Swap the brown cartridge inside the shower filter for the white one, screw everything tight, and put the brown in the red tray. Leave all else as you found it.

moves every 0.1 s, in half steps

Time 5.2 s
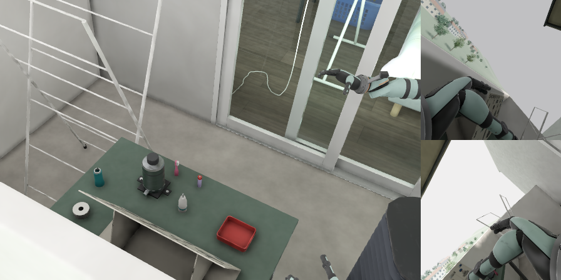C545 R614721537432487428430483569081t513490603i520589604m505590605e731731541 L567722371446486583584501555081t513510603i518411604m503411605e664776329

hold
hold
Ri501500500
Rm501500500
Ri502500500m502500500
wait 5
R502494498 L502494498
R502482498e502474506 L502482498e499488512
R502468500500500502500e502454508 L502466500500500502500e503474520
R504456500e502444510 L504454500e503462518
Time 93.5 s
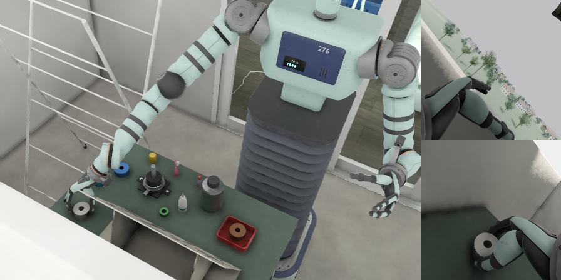C545 R417792454502590456400500496045t513509605i520566605m505567605e483722526 L599695404404486476475501597081t513510603i518411604m503411605e663750486

Rt501518498i499493499m500493498
hold
R500494502t501517497i499491498m500490498
R500470502
R500442502500502500500e472498551
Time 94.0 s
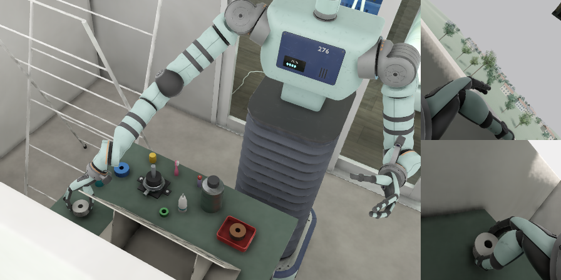C545 R417787454502590456400500496043t513510604i520565605m505566605e481723529 L599695404404486476475501597081t513510603i518411604m503411605e663750486

R504418502500504500500m500491498e468490553
R512408507500508498500e472490551
R537422520500510498500
R564444535500508500500
R580460544500508500500
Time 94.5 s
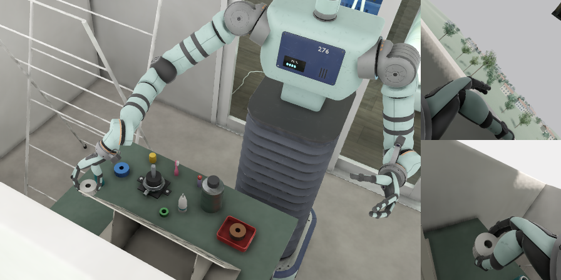C545 R427767460498590456400500504043t513510604i520565605m505566605e475724546 L599695404404486476475501597081t513510603i518411604m503411605e663750486

R588472548500510500500
R592478550500510498500
R592480548500508498500e522528551
R592480548500508498500e524528543
R592480548500508498500e534534536
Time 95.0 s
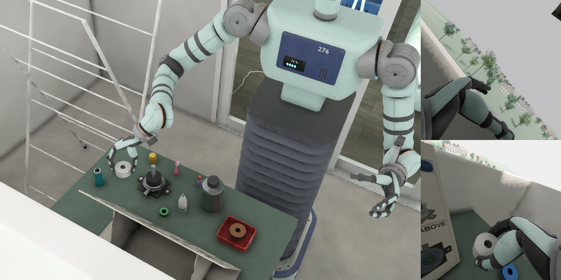C545 R452761473494590456401500513043t513510604i520565605m505566605e481732562 L599695404404486476475501597081t513510603i518411604m503411605e663750486

R592480548500508498500e543538528
R588482546502510498500e549540520
R574500539502508500500e547536516
R555518527502506500500e537528514
R529530513
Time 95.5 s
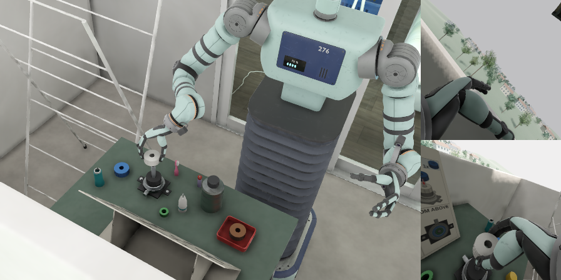C545 R471760483491590457402500520043t513510604i520565605m505566605e493741569 L599695405404486476475501597081t513510603i518411604m503411605e663750486

R510532504500502498500t500518497i500492499
R502520502
hold
hold
R500504500
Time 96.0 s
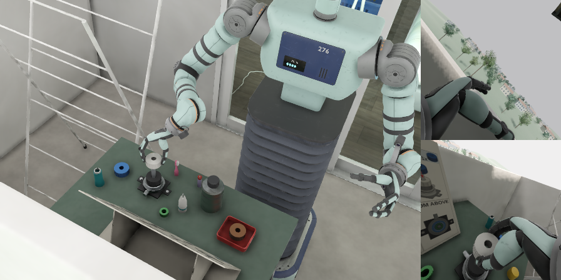C545 R471763483492590457402500520042t513510604i521565605m505566605e494742570 L599694404404486476475501597081t513510603i518411604m503411605e663750486

R498510498
R498510498502498502500
R500508500
R500510502500500500500
R500512502
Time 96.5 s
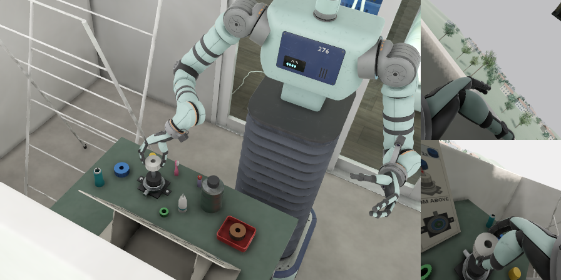C545 R471766483491590457402500520042t513510604i521565605m506566605e493742570 L599694404404486476475501597081t513510603i518411604m503411605e663750486

R500514500
R500516500
R502526502e496496506
R502536502e494494506
R500538502
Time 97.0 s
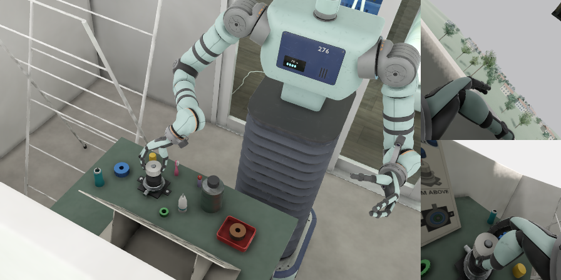C545 R471773483491590457402500520042t512510604i521565605m506566605e493741571 L599694404404486476475501597081t513510603i518411604m503411605e663750486

R500538500
R502530500
R502520502
R500512502
Rt502517497
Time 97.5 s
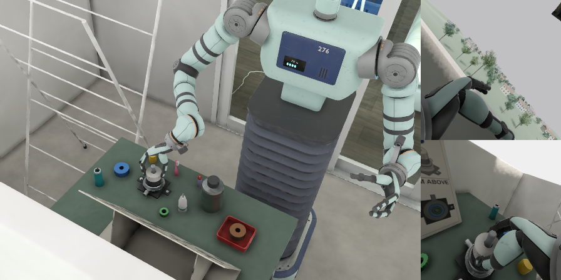C545 R471779483491590457402500520042t513510604i521565605m506566605e493741571 L599694404404486476475501597081t513510603i518411604m503411605e663750486

hold
hold
Rt500509499i499496499m500496499
Rt499500500i499500500m500500501
R500498500t499499500i500501500m500501500
R500492500t500499500i500502500m500502500
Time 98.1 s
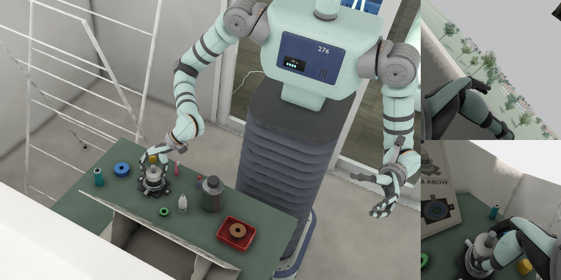C545 R471779483491590457402500520046t513508604i520566605m506567606e493741571 L599694404404486476475501597081t513510603i518411604m503411605e663750486

R500468500t500499500i500502500m500502499e498498498
R500442502500502500500t500498500i500503500m500503500e498500494
R494420504500508500500t500492500i500509500m500508500e507508484
R480414509502514500500t500493500i500509500m500509500e511512476
R449442524504514498500e496498494
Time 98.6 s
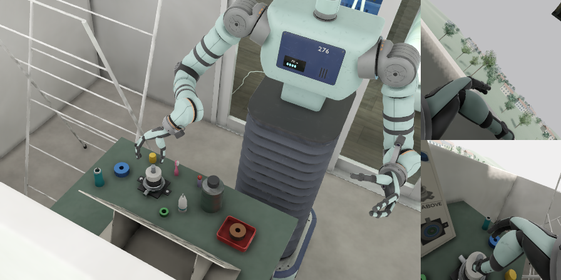C545 R467761485489590459404500526061t513502604i521576605m506576605e494742569 L599694404404486476475501597081t513510603i518411604m503411605e663750486

R420478538504514498500m500503500e475480519
R408496548502514500500e466470532
R408508548502514500500e470470533
R424534539504516500500e481478523
R447564528504516502500e493490512
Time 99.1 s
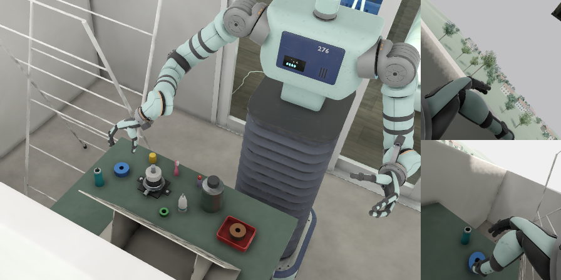C545 R444765496485592463408500540064t513501604i521577605m506578605e487736575 L599694405404486476475501597081t513510603i518411604m503411605e663750486

R473584515502514502500e506506500
R494592504502512500500e515516489
R502582500e513514489
R504562500500502500500e508508492
R502534502
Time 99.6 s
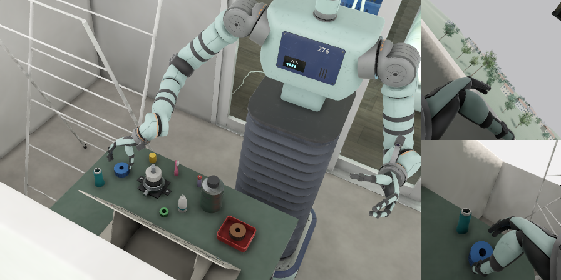C545 R442785497482592466411500546064t513501604i520577605m506578605e489738573 L599694404404486476475501597081t513510603i518411604m503411605e663750486

hold
hold
hold
R504510500t500506500i499494500m500495500
R506520500500502500500
R504524500t500506500i500494500m500495500
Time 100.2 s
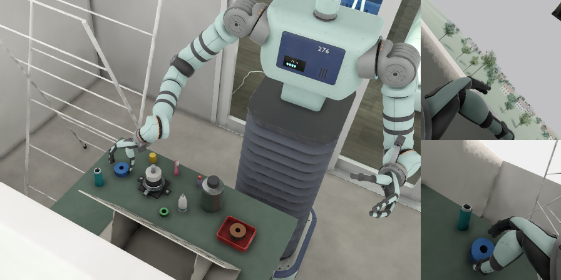C545 R442788497482592466411500547056t513504604i520573605m506574605e490739573 L599694404404486476475501597081t513510603i518411604m503411605e663750486

R502524500t500506500i500494500m500495500
R502520500t500505500i500494500m500495500
R500514500498498500500t500505500i500495500m500495500
R500508500t499500500i500500501m500495500
R502504500500500500500i500501500m500495500
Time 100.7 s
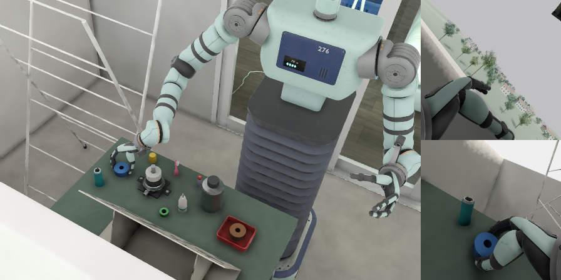C545 R442792497482592465411500546046t513509604i520567605m506568605e491739572 L599694404404486476475501597081t513510603i518411604m503411605e663750486

Rt500501500i500499500m500499500
Rt501509499i500496499m500498499
Rt501516499i499493500m499495499
Rt501518498i499492499m499493498
R500500502i499492499m500492498
R500494502t501517497i499490498m500491498
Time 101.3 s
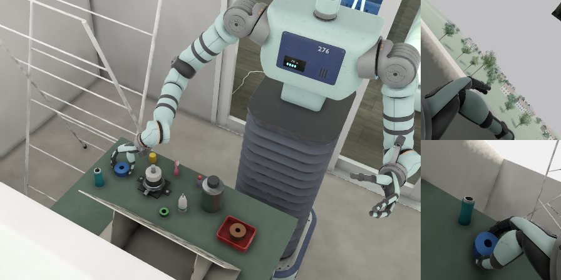C545 R442792497482592465411500546043t513511604i520567605m505567605e491739572 L599694404404486476475501597081t513510603i518411604m503411605e663750486

R500470500i499490499e492492508
R500442500500496500500i499491499
R500418502500492500500
R502404502500488500500e483480519
R508400496500486500500e479478513
